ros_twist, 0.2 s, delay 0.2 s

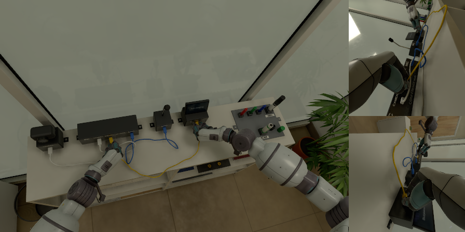R 679 -77 51, 75 26 -60, -32 95 2, 0, tips 23 44 153, 24 71 155, 9 56 79. L 544 326 47, 79 14 -60, -49 74 -47, 0, tips 19 -46 153, 26 -63 153, 8 -56 78. Camera 234 162 1054, 43 -10 -90, 3 -99 13

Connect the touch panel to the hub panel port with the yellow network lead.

right_twist: {linear: {x: 0.000, y: -0.001, z: 0.000}, angular: {x: 0.00, y: 0.00, z: 0.00}}
right_gripper: {position: 0.000}
right_thumb: {thumb_x: 0.000, thumb_y: 0.000, thumb_z: 0.000}
right_index: {index_x: 0.000, index_y: 0.000, index_z: 0.000}
right_middle: {middle_x: 0.000, middle_y: 0.000, middle_z: 0.000}
left_twist: {linear: {x: 0.004, y: -0.004, z: -0.001}, angular: {x: 0.00, y: 0.00, z: 0.00}}
left_gripper: {position: 0.000}
left_thumb: {thumb_x: 0.000, thumb_y: 0.000, thumb_z: 0.000}
left_index: {index_x: 0.000, index_y: 0.000, index_z: 0.000}
left_middle: {middle_x: 0.000, middle_y: 0.000, middle_z: 0.000}
